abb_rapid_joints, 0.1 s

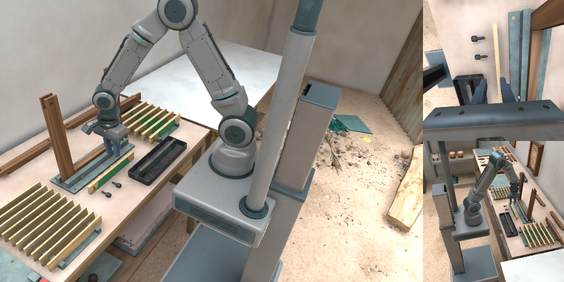R joints -10 29 13 121 -12 32 -57, 456 154 121, 0 -1 -100, 100 -1 0, 26. Torso joints 536. Base. Camera -167 770 827, 30 -74 -60, -89 -45 10
MoveAbsJ [-10.0,28.7,13.5,120.7,-12.4,32.2,-56.7], vmax, fine, tool0;
g_MoveTo 26.1;
Set_torso [536.4];
Set_base [0.0,0.0,0.0];

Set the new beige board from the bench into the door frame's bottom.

MoveAbsJ [-12.4,30.7,13.5,116.4,-12.3,34.3,-54.9], vmax, fine, tool0;
Set_base [-0.1,0.0,0.0];
